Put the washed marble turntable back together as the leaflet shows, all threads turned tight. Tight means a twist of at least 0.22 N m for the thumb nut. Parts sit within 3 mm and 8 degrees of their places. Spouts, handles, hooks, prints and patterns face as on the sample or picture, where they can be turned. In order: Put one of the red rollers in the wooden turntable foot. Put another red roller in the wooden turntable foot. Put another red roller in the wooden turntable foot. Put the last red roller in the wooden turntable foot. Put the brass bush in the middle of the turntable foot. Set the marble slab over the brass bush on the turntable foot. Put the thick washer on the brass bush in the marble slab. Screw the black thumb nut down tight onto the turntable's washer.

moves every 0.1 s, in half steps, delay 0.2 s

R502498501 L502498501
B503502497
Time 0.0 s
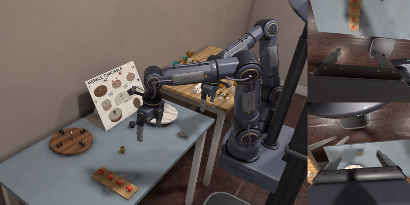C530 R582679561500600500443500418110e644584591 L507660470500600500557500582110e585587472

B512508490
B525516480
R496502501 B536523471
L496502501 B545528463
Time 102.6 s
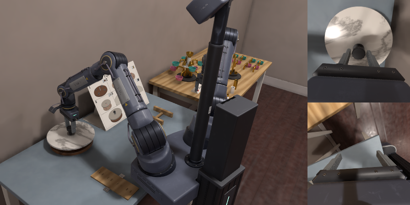C530 R593706641500600500559500419110e596595583 L409718547500600500431500572050e467613522

L501498497500470500500
L499500498500490500500
hold
L501500497500500500480
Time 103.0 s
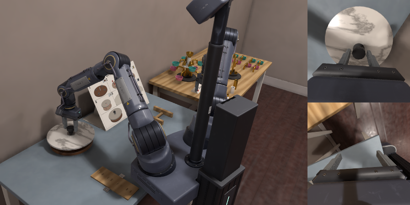C530 R593706641500600500559500419110e596595583 L409718547500600500406500534050e470614526

hold
L501498497
hold
hold
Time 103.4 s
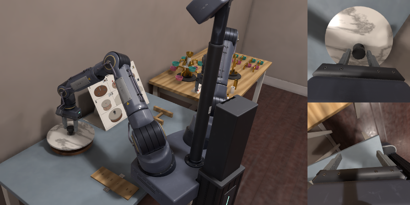C530 R593706641500600500559500419110e596595583 L409718547500600500406500533046e470614526

hold
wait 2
L501498497500520500500
L501498497500546500500
L501498497500574500500
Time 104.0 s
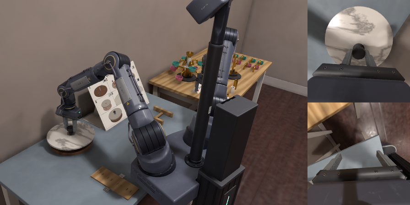C530 R593706641500600500559500419110e596595583 L409718547500600500406500535038e470614526

L501498497500594500500
L501498497502602499500
L501500497502608499500
L501500497500606500500e479494475
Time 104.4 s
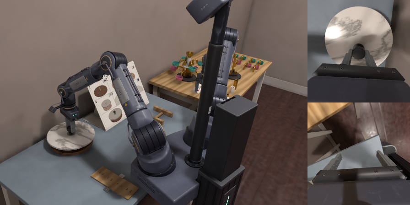C530 R593706641500600500559500419110e596595583 L409718547500600500440500580038e467612522

L499500498500608500500
L499500498500608500500
L499500498500606500500
L499500498500606500500
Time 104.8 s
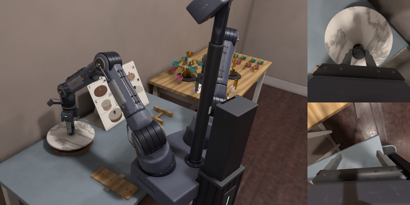C530 R593706641500600500559500419110e596595583 L409718547500600500514500599038e462610516

L499500498502606499500
L499500498500608500500
L499500498500608500500
L499500498502608499500e481504479
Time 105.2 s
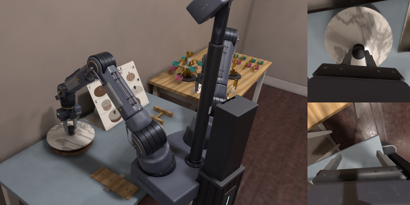C530 R593706641500600500559500419110e596595583 L409718547500600500580500561038e457610509

L502500499500606500500
L502500499500606500500
L502500499502604499500
L502500499502606499500
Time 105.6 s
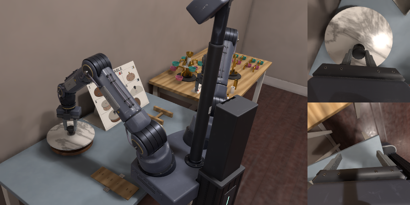C530 R593706641500600500559500419110e596595583 L409718547500600499599500486038e453610504

L502500499502608499500
L502500499500608500500
L502500499500606500500
L502500499500606500500
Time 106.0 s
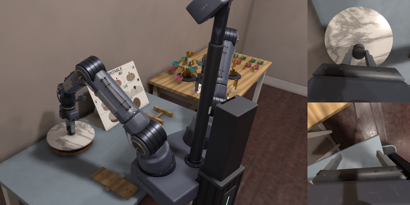C530 R593706641500600500559500419110e596595583 L409718547500600500568500426038e448611499

L502500499502602499500
L502500499500584500500
L501500497500558500512
L501500497500532500500
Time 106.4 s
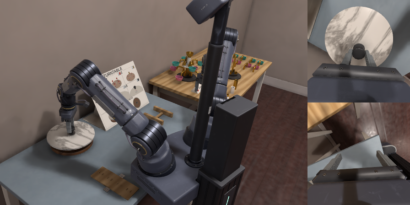C530 R593706641500600500559500419110e596595583 L409718547500600500489500401038e444614494

hold
hold
hold
hold
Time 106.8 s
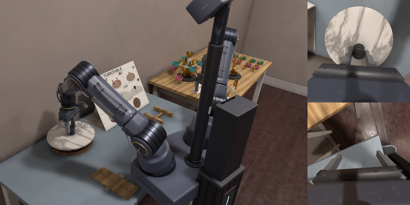C530 R593706641500600500559500419110e596595583 L409718547500600500469500405039e443614492

L502498499500496500500
L502498499500480500500
L499498498500458500500
L499498498502428499500
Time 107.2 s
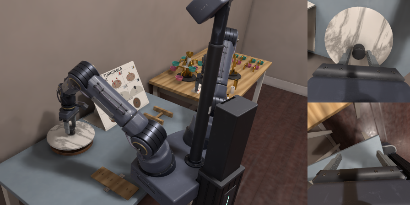C530 R593706641500600500559500419110e596595583 L409718547500600500471500404050e443614492

L502498499500406500500
L502498499500396500500
L502498499500394500500
L501498497500394500500e521492529
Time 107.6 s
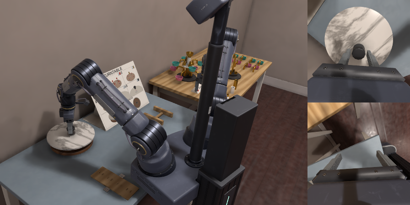C530 R593706641500600500559500419110e596595583 L409718547500600500519500402050e445613495

L501500497500394500500
L501500497500394500500
L501498497500392500500
L499498498500394500500
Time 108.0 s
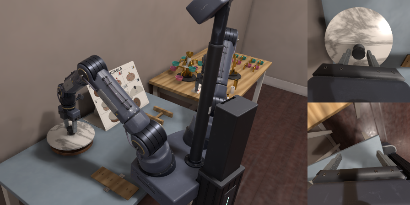C530 R593706641500600500559500419110e596595583 L409718547500600500588500452050e450611500

L499500498500394500500
L502500499500392500500
L502498499500392500500
L501498497500394500500
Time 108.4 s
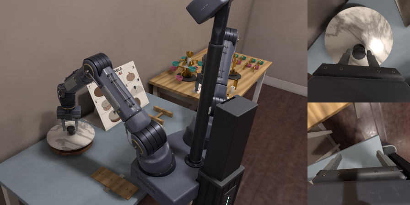C530 R593706641500600500559500419110e596595583 L409718547500600500596500527050e454610505

L501498497500392500500e524504535
L501500497500392500500
L500498500500394500500
L499498498500396500500
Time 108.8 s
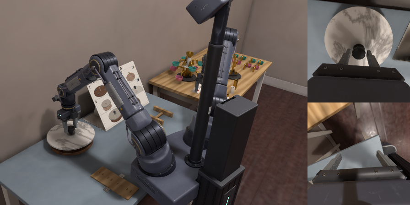C530 R593706641500600500559500419110e596595583 L409718547500600500548500588050e459610511

L501498497500392500500
L501500497500392500500
L501500497500394500500
L501498497501396502500
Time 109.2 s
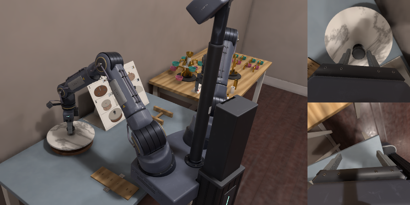C530 R593706641500600500559500419110e596595583 L409718547500600500472500596050e464611517

L501498497501398502500e525514532
L501500497500416500500
L500500500500442500500
L499498498500470500500
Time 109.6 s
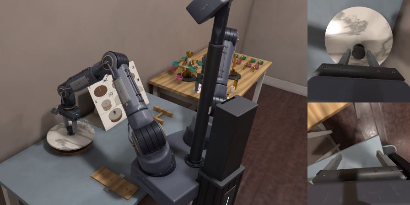C530 R593706641500600500559500419110e596595583 L409718547500600500414500551050e469613524

hold
hold
L501500497502500499480
hold
